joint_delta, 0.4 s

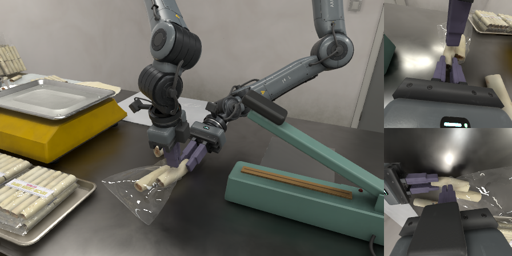R joints 73 -15 -134 28 -62 36 61, 517 -10 58, -24 3 -97, 97 -11 -24, 2. L joints 16 20 -79 81 41 -23 -145, 473 7 26, 86 -30 -41, -33 -95 0, 16. Torso joints 618. Base. Camera 1076 209 433, -86 -27 -43, -30 95 1

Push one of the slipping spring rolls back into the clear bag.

R500500500500500500500498 L508491505482490506511498 B500500500
